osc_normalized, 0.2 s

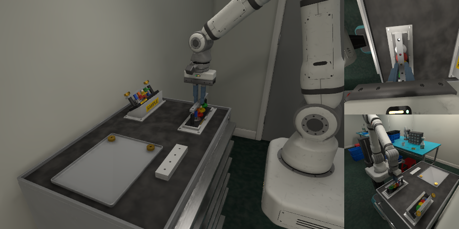R 449 -82 89, 0 0 -100, 100 -3 0, 15. Base. Camera 207 726 457, 36 -81 -46, -92 -40 -2

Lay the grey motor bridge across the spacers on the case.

[0.003, -0.002, -0.028, 0.000, 0.000, 0.000, 1.00, 0.000, 0.000, 0.000]
